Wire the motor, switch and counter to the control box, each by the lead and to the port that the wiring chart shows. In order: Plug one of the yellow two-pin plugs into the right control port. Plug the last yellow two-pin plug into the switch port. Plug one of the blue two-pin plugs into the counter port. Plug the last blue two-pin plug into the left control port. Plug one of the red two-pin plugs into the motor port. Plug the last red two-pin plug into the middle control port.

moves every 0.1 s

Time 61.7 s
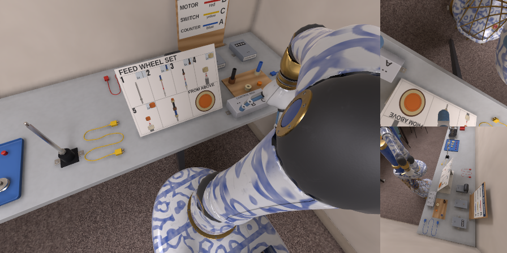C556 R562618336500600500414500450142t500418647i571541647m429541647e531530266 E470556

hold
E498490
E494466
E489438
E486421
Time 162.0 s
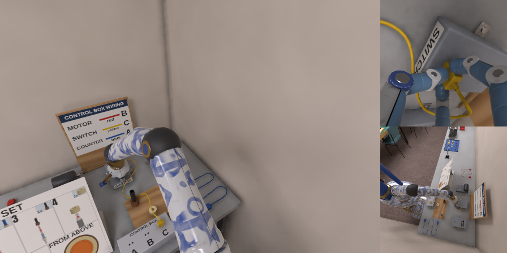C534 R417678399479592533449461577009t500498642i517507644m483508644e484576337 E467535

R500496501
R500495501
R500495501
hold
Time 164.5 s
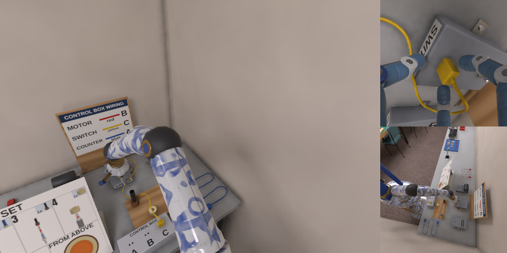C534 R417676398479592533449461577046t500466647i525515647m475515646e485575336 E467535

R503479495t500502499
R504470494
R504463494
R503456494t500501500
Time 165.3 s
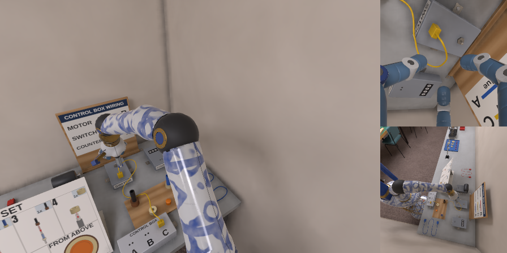C534 R422642395479592532447462576047t500468646i527516647m473516647e494560327 E467535

R527481501498490494500i502501500m498501500
R540497502498486492500
R548509502497483491500
R552514502496481491500
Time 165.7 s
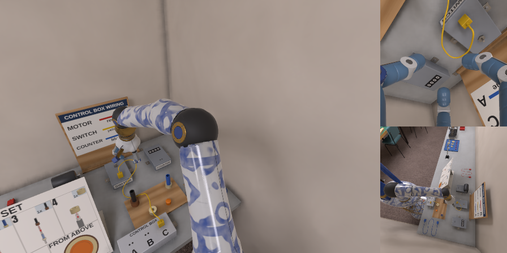C534 R439642396484595526428471563050t500467646i528517647m472516647e504557327 E467535

R553515502495481491500
R554516501495481491500e531503507
R554516501495480491500
R554516502495480492500
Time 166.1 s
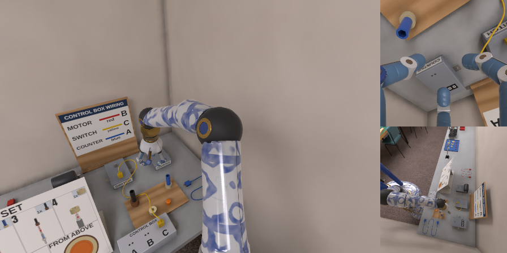C534 R462649396490598516410484540050t500467646i528517647m472516647e517558329 E467535

R553516502495480493500
R554516501495480493500
R553516501494480493500
R550517501494481494500
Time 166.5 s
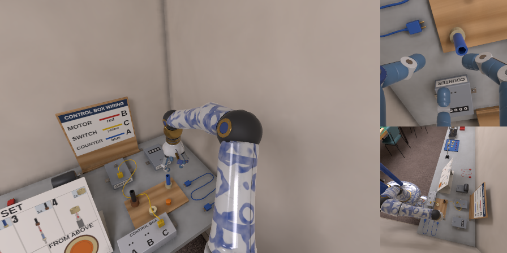C534 R485656396496600506401495512050t500467646i528517647m472516647e528560331 E467535

R545519502495483495500
R536523501496487496500e519514509
R525526501497491498500
R513530500498495499500
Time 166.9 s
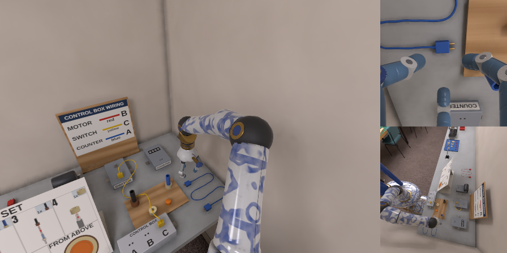C534 R499666397499600500400499495050t500467646i528517647m472516647e537566334 E467535

R504533500
R500532500
R500527500
R500518499
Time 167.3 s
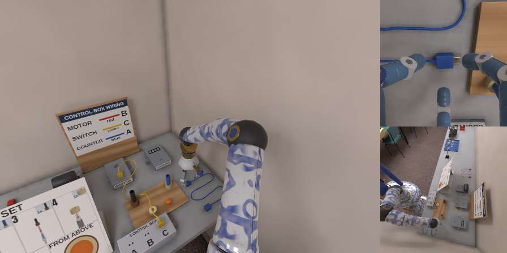C534 R499679397499600499400499494050t500467646i528517647m472516647e537572339 E467535

R500511499
hold
hold
hold
R499502501500499499500
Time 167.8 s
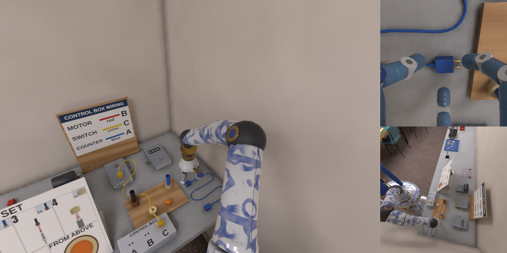C534 R499681397499600500400499494050t500467646i528517647m472516647e536573340 E467535

R498505502500498499500
R497509503501498499500
R497511502501498500500
R498512501
